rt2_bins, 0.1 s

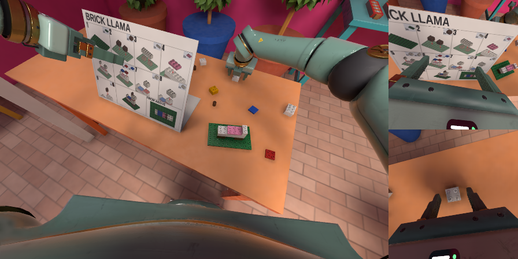R 745 -148 28, 41 -13 -90, -33 -94 -2, 62. L 520 273 251, 61 -35 -71, -50 -86 0, 110. Base. Camera 206 6 451, 47 4 -88, 9 -100 0

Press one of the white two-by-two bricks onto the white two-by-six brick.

0 129 128 127 128 128 128 111 128 128 128 128 128 128 0 128 128 128
